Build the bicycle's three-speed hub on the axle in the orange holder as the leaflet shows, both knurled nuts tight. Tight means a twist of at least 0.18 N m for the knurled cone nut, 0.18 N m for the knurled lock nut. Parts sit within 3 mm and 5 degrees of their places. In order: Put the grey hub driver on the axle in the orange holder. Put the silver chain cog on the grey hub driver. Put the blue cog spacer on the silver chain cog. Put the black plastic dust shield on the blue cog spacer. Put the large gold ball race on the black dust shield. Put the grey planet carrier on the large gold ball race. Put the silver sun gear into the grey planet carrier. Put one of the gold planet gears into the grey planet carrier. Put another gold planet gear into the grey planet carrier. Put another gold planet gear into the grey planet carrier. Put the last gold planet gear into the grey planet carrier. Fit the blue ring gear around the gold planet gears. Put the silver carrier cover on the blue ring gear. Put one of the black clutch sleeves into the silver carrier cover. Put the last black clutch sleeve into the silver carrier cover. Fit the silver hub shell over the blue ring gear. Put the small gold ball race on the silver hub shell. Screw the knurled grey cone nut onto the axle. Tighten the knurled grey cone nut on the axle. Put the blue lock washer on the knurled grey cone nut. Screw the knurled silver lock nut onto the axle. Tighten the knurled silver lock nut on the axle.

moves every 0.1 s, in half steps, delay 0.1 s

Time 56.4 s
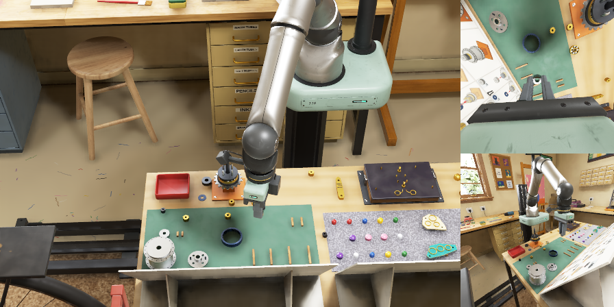C545 R508784491500600499533501594016e535680565

R464466583502560498500
R461470586502558500500
R461474586500560500500
R461484584500560500500
R464494579502558500500
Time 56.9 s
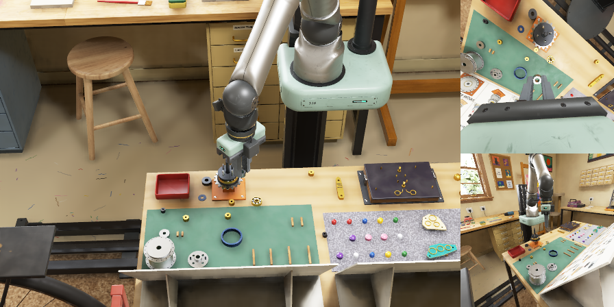C545 R498774514500600499580501560016e538668580

R471508566502548500500
R475516554500534500500
R483518537500522500500
R490514522500514500500
R496508509
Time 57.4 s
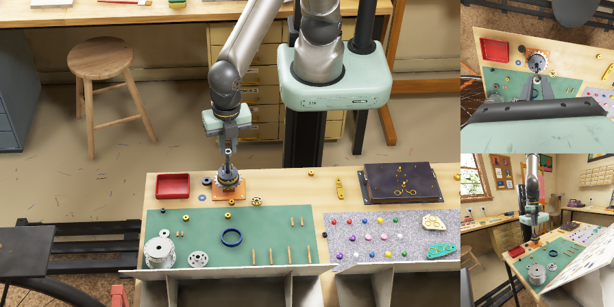C545 R490776531500600499597500524016e538665587

hold
hold
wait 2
R500510500
R500522500
R500528500
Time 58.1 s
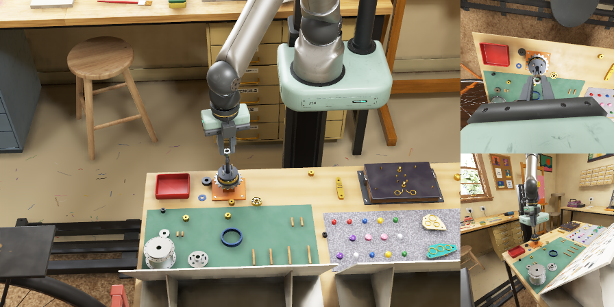C545 R490778532500600499598500522016e538665587

R500530500500502500500
R500534500
R500536500
R500532500e496512479
R500528500
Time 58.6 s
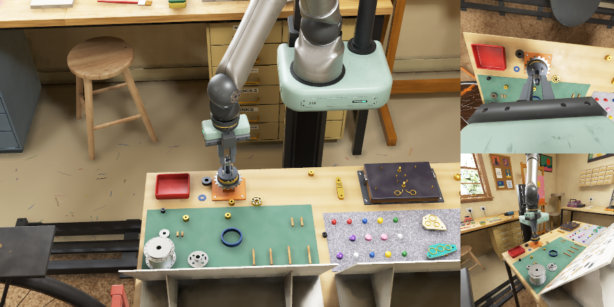C545 R490787532500600500598500521016e535668582

R500520500
R500510500
R500504500
hold
R500500500
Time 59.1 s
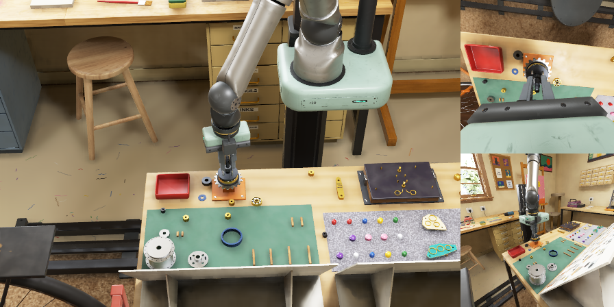C545 R490792532500600500598500521016e534670579

hold
R500498500500500500510
R500500500500500500509
R500500500
hold
hold
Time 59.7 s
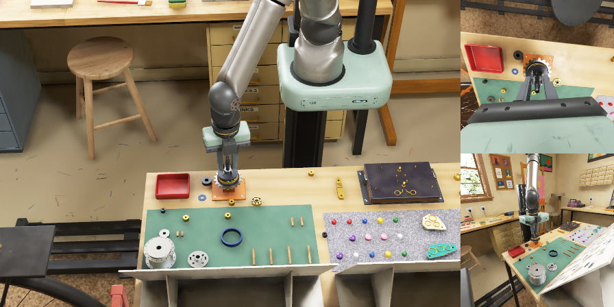C545 R490792532500600500598500521025e534670579

hold
R500480500
R500456500
R498428498
R498414487500498500500
R499440451500488500500
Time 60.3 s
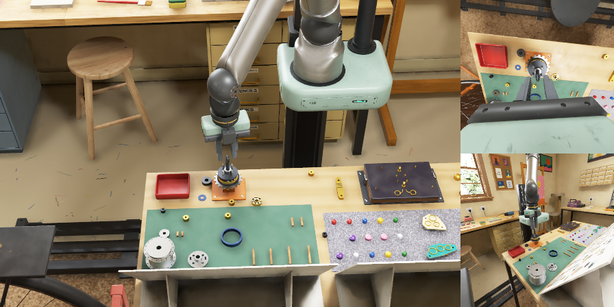C545 R490780531500600499598501521025e537666584

R496482414502480498497
R496530407502476498500
R496562426500474500500
R497586451498472502500
R499600471498470500500
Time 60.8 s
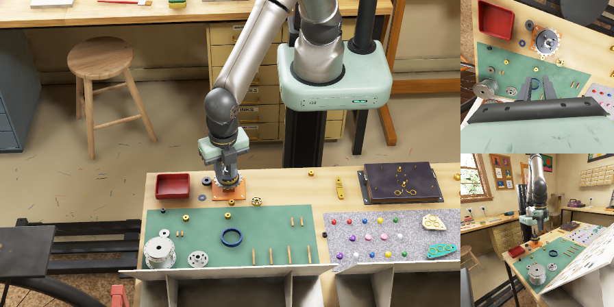C545 R489783512500600501591500541022e534673574

R500594488498472500500
R499582496498478500500
R500558498500486500500
R500536500500492502500
R502516500
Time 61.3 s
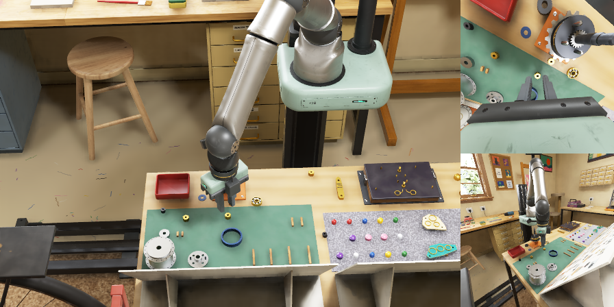C545 R489804509500600500581499558022e527685564

R500504500
hold
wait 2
R500514500
R500528500
R500530500
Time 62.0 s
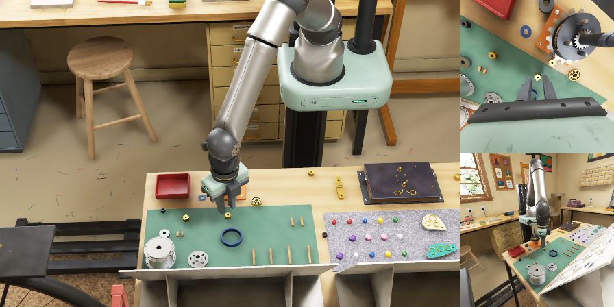C545 R489806509500600500581500559022e526686563

R500524500
R500516500
R498508500
R500504500
hold
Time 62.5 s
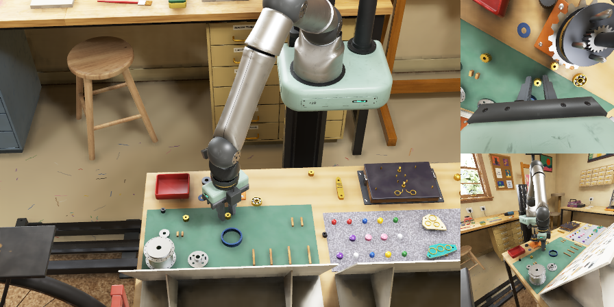C545 R489813509500600500581500559022e525689561

hold
R500500500500500500486
hold
hold
hold
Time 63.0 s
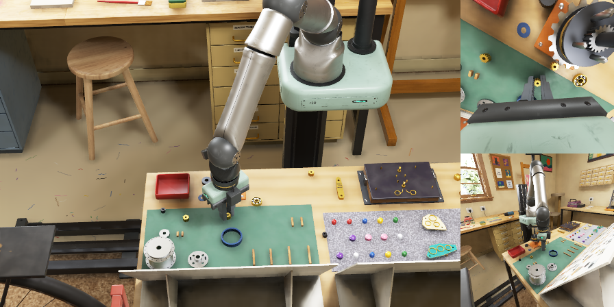C545 R489813509500600500581500559012e525689561

R500500500500500500496
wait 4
R500480500
R499458504
R499430514500496500500e518460532
R497410526500494498500e521446547
R496404540500492498500
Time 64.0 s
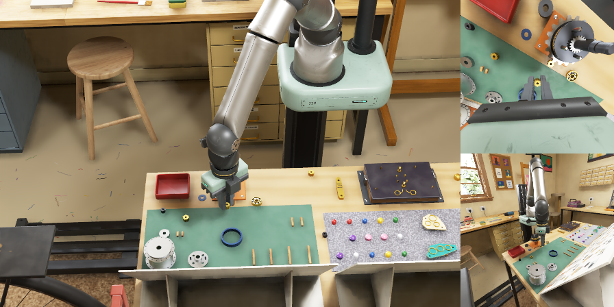C545 R489801511500600500580500561012e527684565

R494408552500490500500
R495414558502486500500
R494422562502484500500
R493452566502488500500
R495486566500492498500
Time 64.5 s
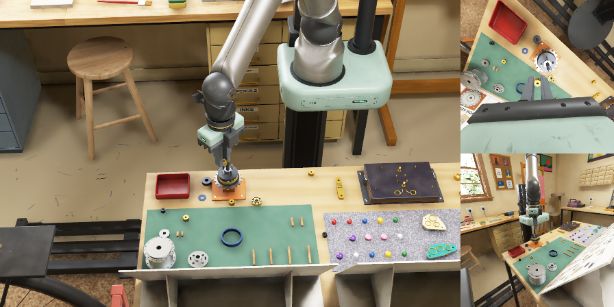C545 R487778526499600500572501570012e532668583

R495506548500494498500
R497510528502496500500
R500506510
hold
hold
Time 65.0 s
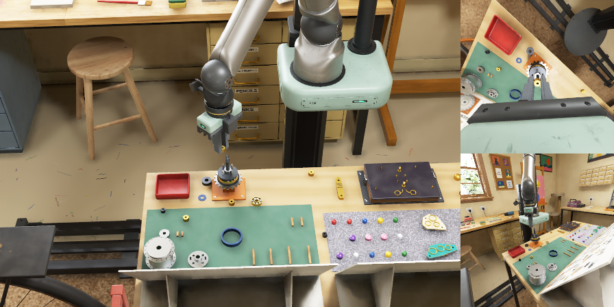C545 R486778535500600500569500572012e533665590

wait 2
R500516500
R500534500
R498550500
R500556502
R500548500
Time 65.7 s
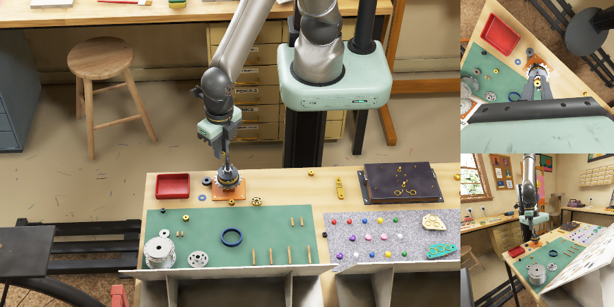C545 R486785535500600501569500572012e531667586

R500532500
R500524500
R500520500
R500514500
R500508500
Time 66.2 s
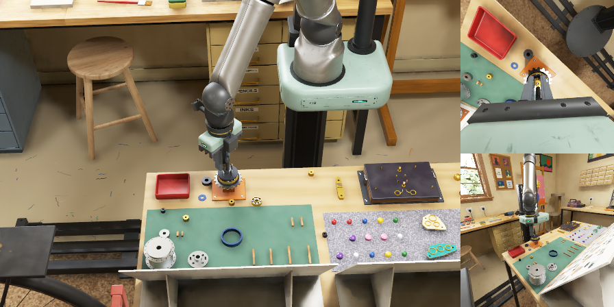C545 R486795535500600500569500572012e528670582

hold
hold
R500500500500500500510
R500500500500500500507
hold
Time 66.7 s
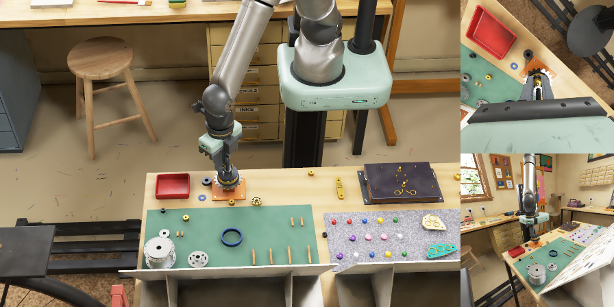C545 R486796535500600500569500572022e527671581

hold
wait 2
R500484500
R500462500
R500434500
R498418498
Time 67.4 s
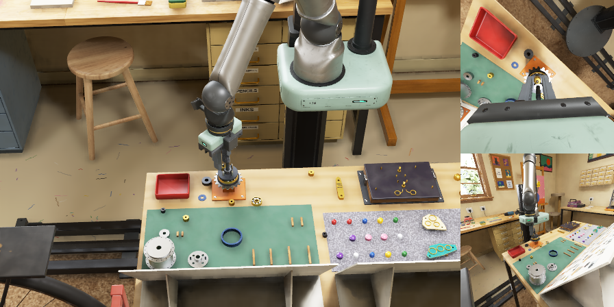C545 R486793535500600501569500572019e529669583

R485436483500502500500
R470472464500506500504
R458516445500508500500
R451544436500510500500
R448554433500510500500
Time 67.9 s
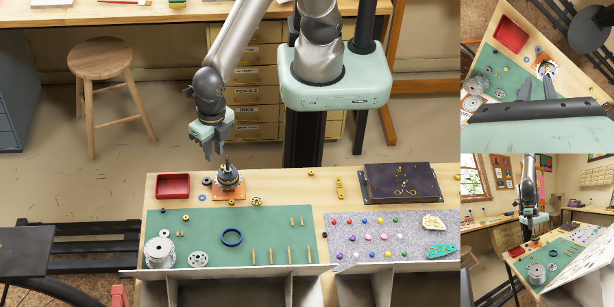C545 R480780528500600500572500570023e529669583

R448556433498510500500
R448558433498510500500
R451560436500512500500
R464560452500510500500e475566452
R479556473498506502500e484550466
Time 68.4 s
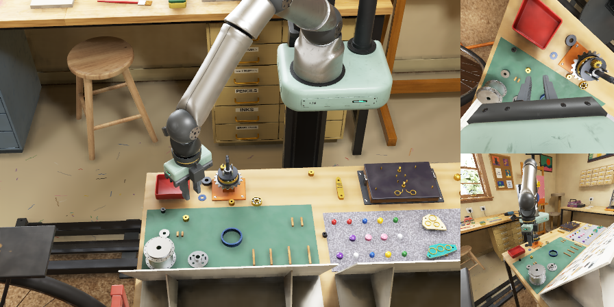C545 R466796510501600501579499562023e517688566

R490542486
R497528495498502502500
R498512498500502500500
R500504500
hold
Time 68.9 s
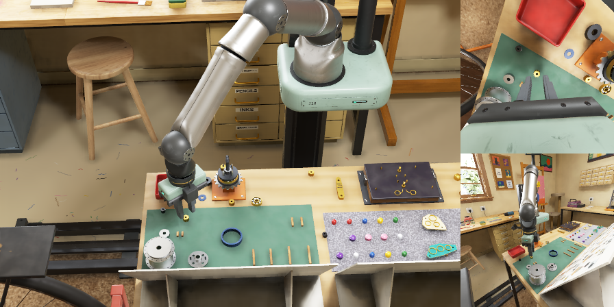C545 R463806506500600500581500559023e514696561

hold
hold
R500514500
R500528500
R500530500
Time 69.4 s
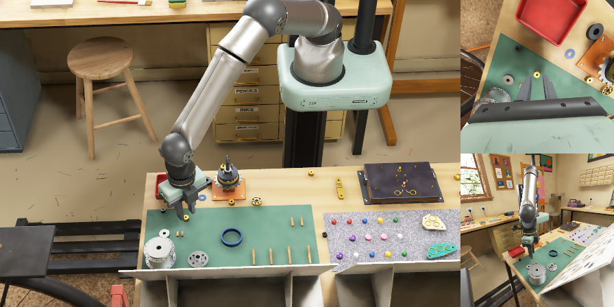C545 R463808506500600500581500559023e514697561

R500522500
R500516502
R500510500
R500504500
hold
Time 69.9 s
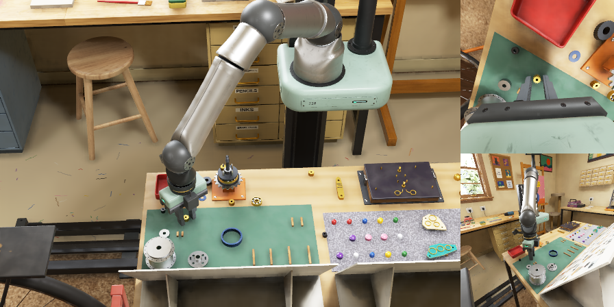C545 R463813506500600500581500559023e512700559

R500500500500500500485
hold
hold
hold
R500500500500500500496
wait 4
R500482500
R504462503
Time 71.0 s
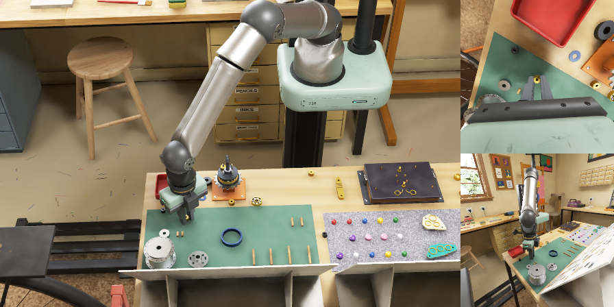C545 R463813506500600500581500559012e512700559

R514438511500498500500
R527420519500496500500
R541416530500494500500
R550424538500492500500
R554428539502490498500
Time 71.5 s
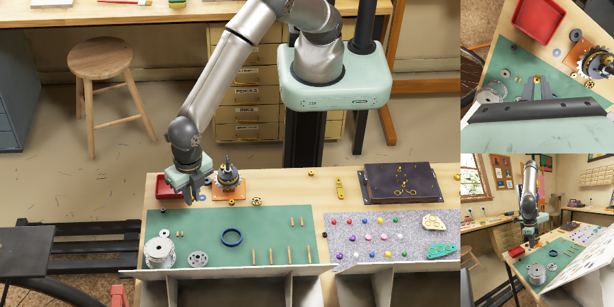C545 R469795510500600500579500561012e519686567

R557428542502490498500
R561436544500490498500
R564448547500490500500
R559474542502490500500
R550500536502492498500
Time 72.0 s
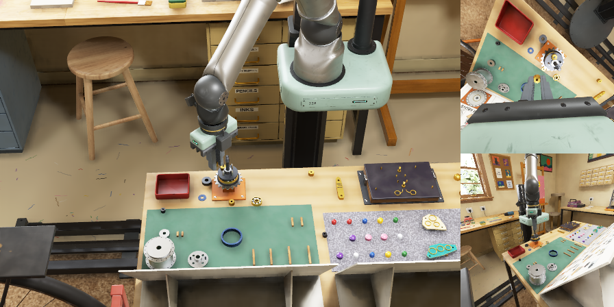C545 R485777522500600499573501568012e531669582

R534512525
R522510514
R511506506
hold
hold
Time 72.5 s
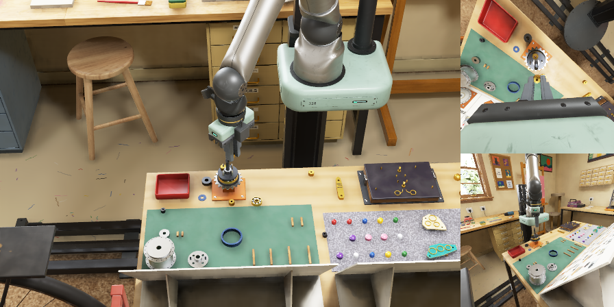C545 R494778528500600500571499571012e535665587

hold
hold
R498518500
R498534502
R500550502
R502556500
